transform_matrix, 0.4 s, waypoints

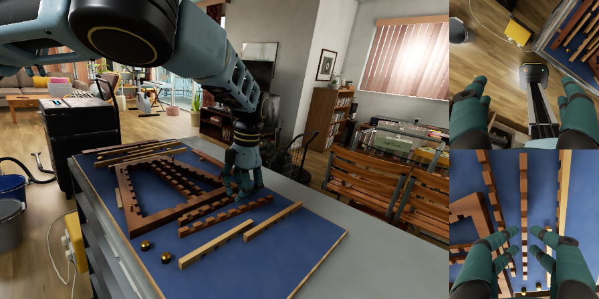R 312 -606 78, 0 0 -100, -65 -76 0, 17, tips 19 -16 131, 19 17 131, -19 16 131, -19 -16 131. L 385 143 308, 0 0 -100, 0 -100 0, 112, tips 19 66 131, 19 -66 131, -19 -66 131, -19 66 131. Base. Camera -172 -666 372, 91 21 -35, 25 -97 8
right matrix: 0.764 -0.646 0.000 0.312 -0.646 -0.764 0.003 -0.606 -0.002 -0.002 -1.000 0.078; gripper: 0.017; thumb: 0.019 -0.016 0.131; index: 0.019 0.017 0.131; middle: -0.019 0.016 0.131; ring: -0.019 -0.016 0.131
left matrix: 1.000 0.000 -0.001 0.385 0.000 -1.000 0.002 0.143 -0.001 -0.002 -1.000 0.308; gripper: 0.112; thumb: 0.019 0.066 0.131; index: 0.019 -0.066 0.131; middle: -0.019 -0.066 0.131; ring: -0.019 0.066 0.131
base: 0.000 0.000 0.000

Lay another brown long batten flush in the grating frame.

right matrix: 0.767 -0.642 0.000 0.312 -0.642 -0.767 0.002 -0.606 -0.001 -0.001 -1.000 0.031; ring: -0.019 -0.017 0.131
left matrix: 1.000 0.000 0.000 0.385 0.000 -1.000 0.001 0.143 0.000 -0.001 -1.000 0.308
